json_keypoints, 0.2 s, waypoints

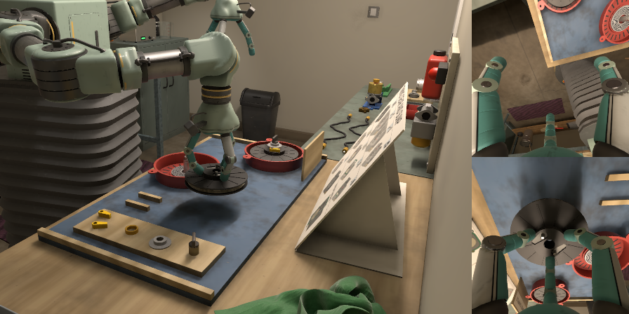R 572 -328 100, 0 0 -100, -67 74 0, 52, tips 0 -35 146, 28 17 145, -30 17 145. L 490 107 290, 0 0 -100, 0 -100 0, 142, tips 0 82 147, 71 -41 147, -71 -41 147. Base. Camera 767 -1119 452, -18 91 -37, 98 20 3
{"right": {"points": [571.2, -328.1, 220.2, 596.1, -355.1, 100.3, 547.3, -301.6, 100.0], "thumb": [0.0, -35.5, 145.5], "index": [28.4, 16.5, 145.1], "middle": [-29.9, 16.9, 145.3]}, "left": {"points": [490.6, 107.5, 409.8, 490.6, 26.4, 289.8, 490.4, 188.5, 289.8], "thumb": [0.0, 82.0, 146.6], "index": [71.1, -41.0, 146.5], "middle": [-71.1, -41.0, 146.5]}, "base": [0.0, 0.0, 0.000]}

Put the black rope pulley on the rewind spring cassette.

{"right": {"points": [523.9, -268.6, 237.2, 539.1, -293.3, 117.3, 509.6, -244.4, 117.1], "thumb": [0.0, -12.7, 137.4], "index": [5.9, 2.1, 135.0], "middle": [-5.2, -1.9, 133.2]}, "left": {"points": [491.0, 107.5, 409.4, 490.9, 26.4, 289.5, 490.6, 188.5, 289.4]}, "base": [0.1, 0.1, 0.000]}
